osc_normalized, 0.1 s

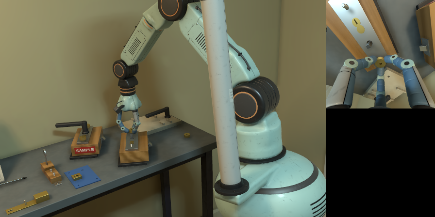R 495 57 82, 0 0 -100, 99 -17 0, 20, tips 0 -19 146, 16 9 147, -15 10 146. Base. Camera -555 888 654, 68 -65 -35, -71 -70 -6

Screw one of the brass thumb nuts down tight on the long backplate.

[0.000, 0.000, 0.000, -0.001, 0.000, -0.326, 0.92, 0.000, 0.000, 0.000, 0.000, 0.000, 0.000, 0.000, 0.000, 0.000, 0.000, 0.000, 0.000]
